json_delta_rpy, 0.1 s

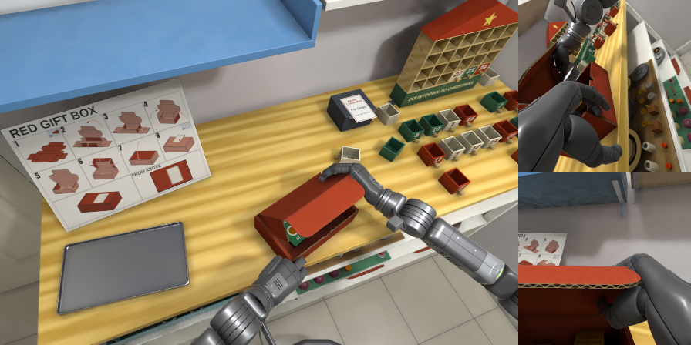R 531 -133 127, 52 68 -52, 77 -11 62, 3, tips 12 41 122, 23 58 124, 6 59 129, -10 43 56, -22 42 51. L 367 49 44, 32 -23 -92, -22 92 -31, 54, tips 15 -12 124, 24 -81 125, 7 -82 125, -10 -41 66, -22 -39 59. Base. Camera 207 198 795, 51 -23 -83, -38 -92 2

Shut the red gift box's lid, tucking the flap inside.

{"right": {"position": {"x": 1.4, "y": 0.1, "z": -0.1}, "grip": 0.00}, "left": {"position": {"x": 6.6, "y": 3.8, "z": 0.0}, "rotation": {"roll": 0.0, "pitch": 0.0, "yaw": 0.7}, "grip": 0.57}}
